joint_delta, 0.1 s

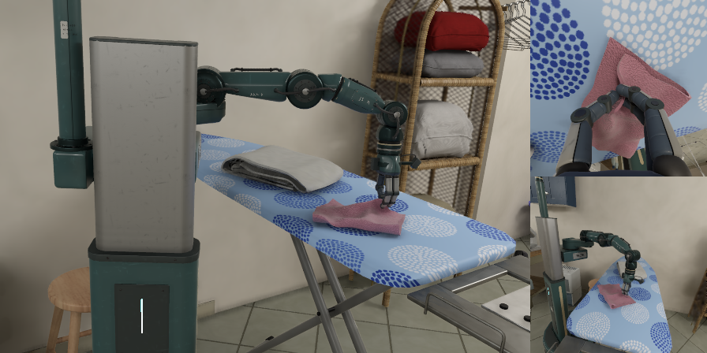R joints 50 41 79 32 -6 68 78, 112 -576 943, -10 -2 -99, -97 -21 11, 0, tips 0 -7 122, 10 3 122, -10 7 124. Torso joints 789. Camera -1167 -163 1385, 95 -8 -29, -6 -100 6

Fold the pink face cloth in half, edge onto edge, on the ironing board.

R504495500498503502502500t500501500i500502501m500497499
